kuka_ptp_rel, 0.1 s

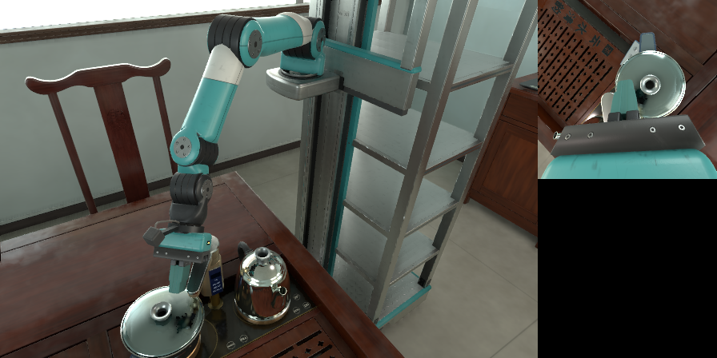R joints -28 74 71 -12 -6 165, 798 259 164, 46 48 -75, 72 -69 0, 0. Torso joints 838. Camera 899 713 714, -46 -68 -57, -83 56 1

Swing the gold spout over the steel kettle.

PTP_REL {A1 -1.22, A2 -0.43, A3 0.98, A4 0.20, A5 -0.32, A6 -0.10}
GRIP(0.1)
